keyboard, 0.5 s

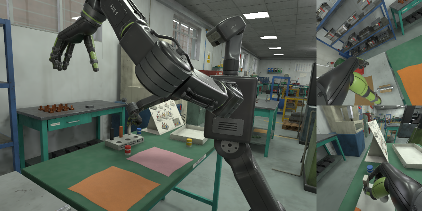R -177 361 1356, -47 78 41, 63 -3 78, 8, tips 15 30 124, 16 62 126, 7 44 70, -10 41 62, -21 40 56. L -239 -5 619, 0 100 0, 95 0 -31, 96, tips 15 12 123, 21 -106 124, 4 -106 125, -13 -107 122, -28 -104 102. Base. Camera 472, 1 16 99, 100 -5 0

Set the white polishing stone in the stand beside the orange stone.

R> a1 f6 w2 x8 thumb 0 1 0 ring -1 0 -1 little 0 0 -2
